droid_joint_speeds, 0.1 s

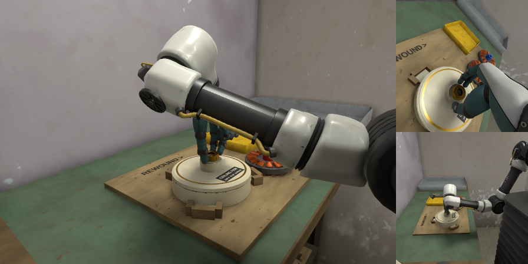R joints 17 1 92 -37 -107 81, 430 -346 99, 0 0 -100, -5 -100 0, 42, tips 15 18 124, 23 75 126, 6 75 125, -10 40 66, -21 39 60. Torso joints 455. Base. Camera 231 122 295, 42 -86 -29, -90 -43 -3

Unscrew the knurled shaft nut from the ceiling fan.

[0.02, 0.03, -0.02, 0.03, 0.00, 0.00, 0.68, 0.000, 0.000, 0.000, 0.000, 0.000, 0.000, 0.000, 0.000, 0.000, 0.000, 0.000, 0.000, 0.000, 0.000, 0.000, 0.000, 0.000, 0.000, 0.00]
